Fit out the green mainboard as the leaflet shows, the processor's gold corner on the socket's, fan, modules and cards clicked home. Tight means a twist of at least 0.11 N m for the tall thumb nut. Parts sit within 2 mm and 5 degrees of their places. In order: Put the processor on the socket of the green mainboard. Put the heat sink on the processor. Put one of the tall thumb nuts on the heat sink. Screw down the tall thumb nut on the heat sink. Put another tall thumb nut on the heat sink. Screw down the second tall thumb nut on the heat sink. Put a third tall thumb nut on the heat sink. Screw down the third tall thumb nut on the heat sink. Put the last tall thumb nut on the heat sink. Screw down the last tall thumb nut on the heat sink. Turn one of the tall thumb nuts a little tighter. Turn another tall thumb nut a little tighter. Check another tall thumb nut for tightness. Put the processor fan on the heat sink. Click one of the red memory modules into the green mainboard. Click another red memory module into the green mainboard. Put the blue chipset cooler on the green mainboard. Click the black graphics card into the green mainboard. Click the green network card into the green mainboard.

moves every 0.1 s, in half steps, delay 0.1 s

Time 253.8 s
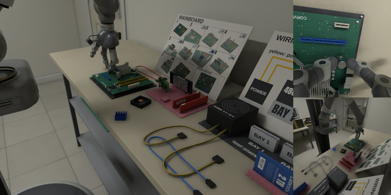C528 R452593505493599510443488581013t500480676i530625657m500516679r470624657e428456433

Rt500528485m500458473r500493506
Ri500492506m500460475r500492506
Rt500528486i500492506m500459475r500492506
R500498500500502500500i500492506r500492506
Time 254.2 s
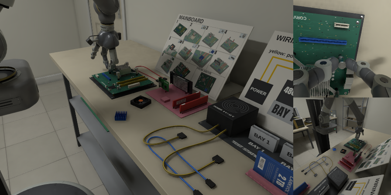C528 R452594505493599510443488581009t500482675i530617663m500514677r470616664e428456433

R500498500500520500500i500492505r500492505
R500498500500538500500i500492505r500492505
R500498500500546500500i500492505r500492505
R500498500500548500500i500492505r500492505
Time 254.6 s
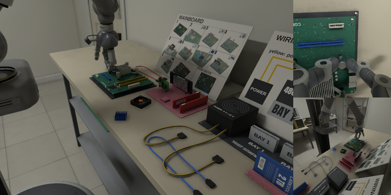C528 R452594505495599511460488591008t500482675i530607670m500514677r470606670e426456434

R500498500500548500500i500492505r500492504
R500498500500546500500
R500498500500546500500
R500498500499548498500i500499500r500496501
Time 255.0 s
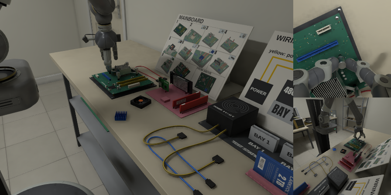C528 R452594505499599512496488599008t500482675i530599675m500514677r470598675e421454436

R500498500499548498500
R500498500500548500500
R500498500500548500500i500498501
R500498500500544500500
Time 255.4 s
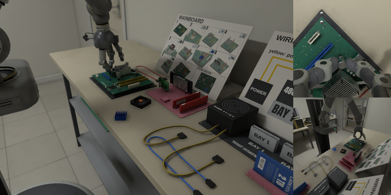C528 R452594505504599511532488594008t500482675i530598675m500514677r470594676e416453438

R500498500500526500500
hold
R500498500500502500500
hold
hold
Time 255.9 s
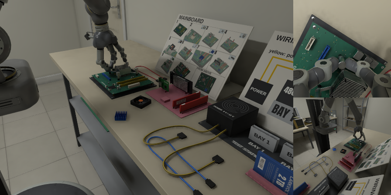C528 R452594505505599511547488587008t500482675i530596676m500514677r470594676e414453440

Rt500521491i500499500m500467483
Rt500507497i500499500m500488495
Rt500499500i500501500m500501500
Rt500498500i500501500m500502500
Rt500497500m500503500
Rt500496500m500503500
Rt500494500i500514492m500507500r500513493
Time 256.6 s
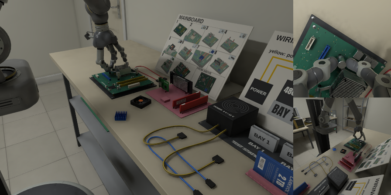C528 R452594505506599511547488587014t500479675i530596676m500517678r470594676e413453440

Ri500517490m500506500r500522488
Rt500498501i500516490r500520489
Ri500515490r500514491
R499500498500494500500i500513490r500511492
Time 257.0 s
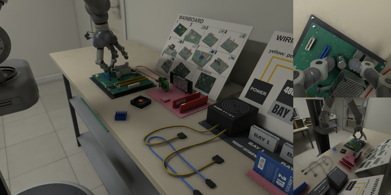C528 R452594505506599511547488587025t500474675i530611668m500523678r470612666e413453440

R499500498500460500500i500510492r500509493
R502500499500426500500i500506495
R504500499500412500500
R502500499500410500500t500499500r500501499
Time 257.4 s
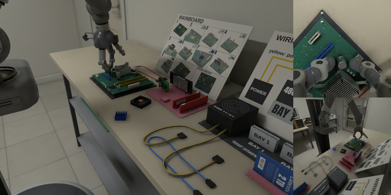C528 R452594505502599512519488597025t500475676i530623658m500524678r470623658e417453437

R503498501501408502500r500501499
R503500501501410502500t500503500m500498500
R503500501500440500500t500506500m500495500
R500500500500478500500
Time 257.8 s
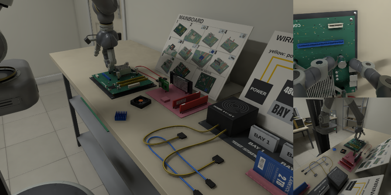C528 R453594505494599511451488586026t500474676i530625657m500523678r470624657e427456433

Rt500505500m500495500
Rt500505500m500495500
Rt500505500m500495500
Rt500501500m500499500
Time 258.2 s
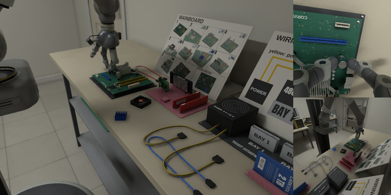C528 R453594504493599510442488581014t500480676i530625657m500518678r470625657e428456433

Rt500509496i500498501m500487494r500497502
Rt500520490i500495504m500471485r500493506
Rt500530484i500492506m500458474r500493506
Rt500528485i500492506m500459475r500492506
Rt500528485i500492506r500492506
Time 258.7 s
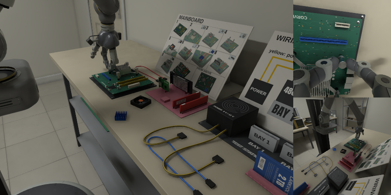C528 R453594504493599510443488581009t500483675i530620660m500516677r470619661e428456433

R498498501500502500500i500492506r500492506
R498498501500516500500i500492505r500492505
R498496501500536500500i500492505r500492505
R498496501500546500500i500492505r500492505
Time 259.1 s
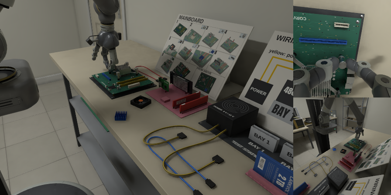C528 R453594504493599510447488584009t500483675i530611668m500515677r470610668e427456433

R498498501500548500500i500492505r500492505
R498498501500548500500i500492504r500492504
R498496501502550499500i500492504
R498498501502550499500
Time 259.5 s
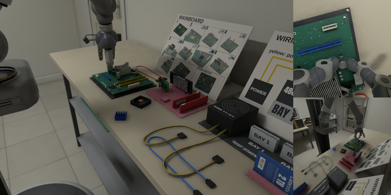C528 R452594504497599511480488597008t500483675i530601673m500515677r470601674e423454435

R498498501500548500500i500496502r500496501
R499496503500548500500
R499498503500548500500
R499498503500550500500
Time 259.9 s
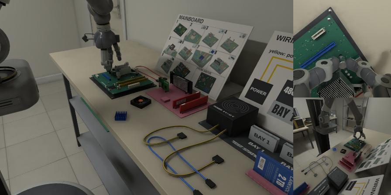C528 R452594504502599512516488598008t500483675i530595676m500515677r470595676e418453437

R501498502502548499500
R501498502502532499500
R501498502500514500500
hold
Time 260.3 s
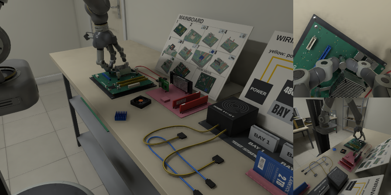C528 R452594504505599511546488588009t500484675i530595676m500515677r470594676e414453439

hold
R500500500500500500500
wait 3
Rt500519491m500469484
R502498499t500506498m500490497
R504498501t500499500m500501500
R504498501t500498500m500502500
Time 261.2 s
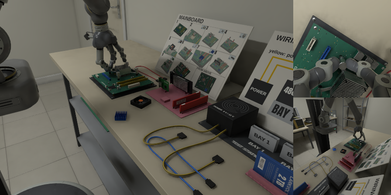C528 R452594505505599510547488588009t500483675i530595676m500516677r470594676e414453440

Rt500497499m500503499
Rt500497500i500502499m500504500r500502499
Rt500495500i500515492m500505500r500516492
Rt500494501i500517491r500520489
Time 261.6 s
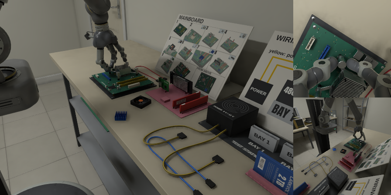C528 R452593505505599511547488587016t500479675i530595676m500519677r470594676e414453440

Rt500496501i500516490r500517490
Ri500516489r500516489
R499500498500492500500i500513490m500501501r500512491
R499500498500458500500i500510492
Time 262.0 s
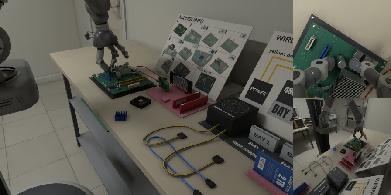C528 R452594505505599511547488587025t500474676i530614665m500523677r470615665e414453440

R502500499500424500500r500505496
R504500499500412500500i500504496
R503500501500410500500
R501498502501408502500
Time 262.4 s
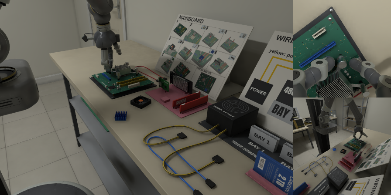C528 R452594504500599512500488599026t500474676i530621660m500524678r470625657e420454436

R502500499501410502500t500504500i500503497m500496500
R504500499500444500500t500506500m500494500
R500500500500482500500
Rt500506500m500494500
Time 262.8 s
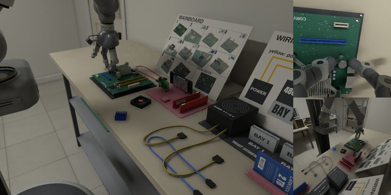C528 R453593504493599510444488582021t500477676i530621660m500521678r470625657e428456433

Rt500506500m500494500
Rt500501500m500494500
Rt500505498m500492497
Rt500516493i500501499m500475488r500496503
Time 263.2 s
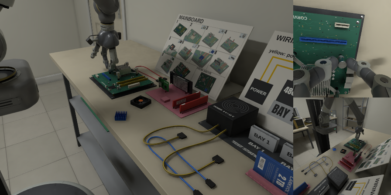C528 R452593505493599510443488581013t500480677i530620661m500516679r470625657e428456433

Rt500527487i500497502m500462477r500493506
Rt500530484i500494505m500458473r500493506
Rt500530484i500493505m500457473r500492506
Rt500529485i500495503r500492506
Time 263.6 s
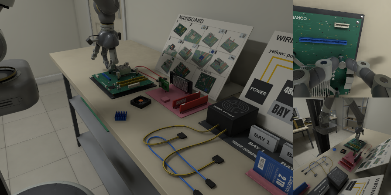C528 R452594505493599510443488581009t500483675i530614666m500515678r470619662e428456433

Ri500496503r500492506
R500498500500518500500i500494504r500492505
R500498500500538500500i500493504r500492505
R500498500500546500500i500497502r500493504
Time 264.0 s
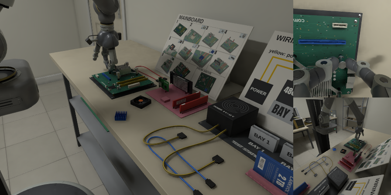C528 R452594505494599510452488587008t500483675i530608670m500515678r470608669e427456433

R500498500502546499500i500498501r500492504
R500498500502548499500i500497502
R497498499500548500500i500498501r500494503
R496498499500548500500i500498501r500494503
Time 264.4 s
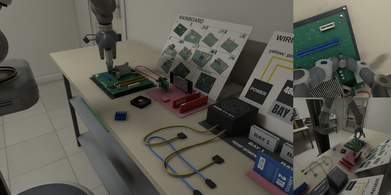C528 R453594505498599512486487598008t500483675i530604673m500514678r470600674e423454435

R496498499500548500500
R494498500500548500500i500498501
R492498501500548500500
R492498501501548502500
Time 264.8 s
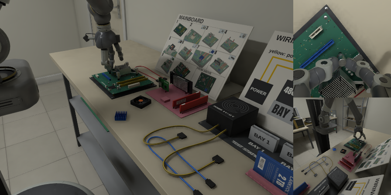C528 R454594504503599512523487597007t500483675i530602673m500513678r470595676e418453437

R490498501501546502500
R487498505500528500500
hold
hold
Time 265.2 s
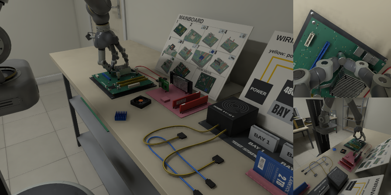C528 R454594504506599511547487587004t500484675i530601674m500512677r470595676e414453439

R498500501500500500500
hold
hold
Rt500524488i500498501m500467479
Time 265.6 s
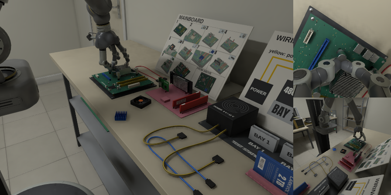C528 R456594503507599511547487587000t500489673i530601674m500504674r470597676e414453439

Rm500468479
Rt500523488i500499500m500469480
Rt500513493i500507496m500481489r500505497
Rt500496499i500518488m500504499r500518489
Rt500485502i500520486m500519504r500517490
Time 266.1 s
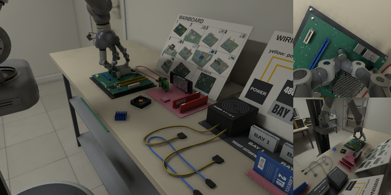C528 R456594503507599511548487587000t500488674i530601674m500505675r470597675e414453439

Rt500484502i500518486m500521504r500516490
Rt500485502i500511491m500521504r500513490
R499500498m500509501r500511491
Rt500498501m500501500
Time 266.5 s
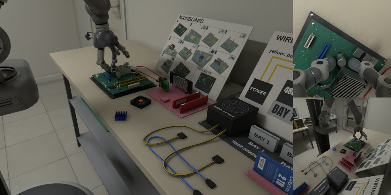C528 R453594504507599511547487587026t500474675i530622659m500524678r470617663e414453439

R499494498t500501500
R494472502499500503500m500497500
R497450503499498503500t500502500
R518442498500488500500
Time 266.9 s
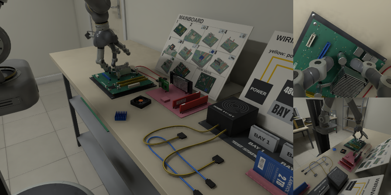C528 R453591504506599511547488587030t500472676i530624657m500526678r470624657e413452438

R549450489500478500500t500502500m500499500
R581474482500466500500
R600494477500456500500
R606502475499454503500
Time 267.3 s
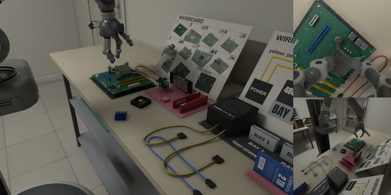C528 R463581502504599512532487594027t500474676i530624657m500524678r470624657e415450432

R596508476500458500500
R568530482502470499500
R539550490500482500500
R518554496
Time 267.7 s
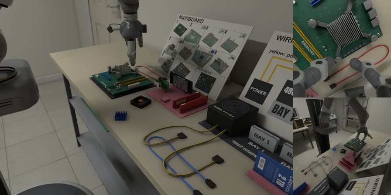C528 R483584497500599512502488599027t500474676i530624657m500524678r470624657e429456431

R504546499t500505500m500494500
R498524501501500497500
Rm500494500
Rt500505500m500494499
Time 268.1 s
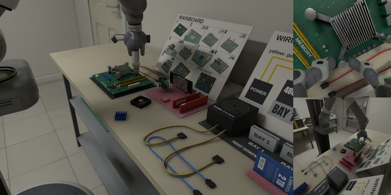C528 R485594497499599512498488599020t500477676i530624657m500520679r470624657e435461433

Rt500505500m500494499
Rm500494500
Rt500506498i500499501m500491497r500499501
Rt500516493i500495505m500475488r500496504
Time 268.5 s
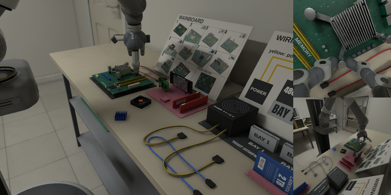C528 R485593497500599512498488599012t500480676i530624657m500516679r470624657e435460433

Rt500526486i500493506m500461476r500493506
Rt500528485i500493506m500459474r500492506
Rt500529485i500492506m500458474r500492506
Rt500528486i500492506r500492506
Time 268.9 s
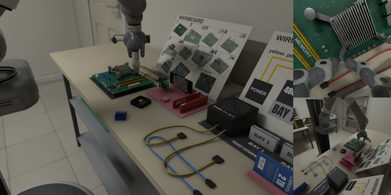C528 R485594497500599512498488599009t500482675i530618663m500514677r470617663e435460433

R500498500500504500500i500492506r500492505
R500498500500522500500i500492505r500492505
R500498500500540500500i500492505r500492505
R500498500500548500500r500492505
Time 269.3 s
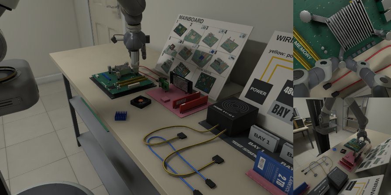C528 R485594497501599512510488599009t500482675i530608670m500514678r470608669e434460434

R500498500500548500500i500493504r500492505
R500498500500546500500r500491504
R500498500500546500500
R500498500500546500500i500497501r500495502
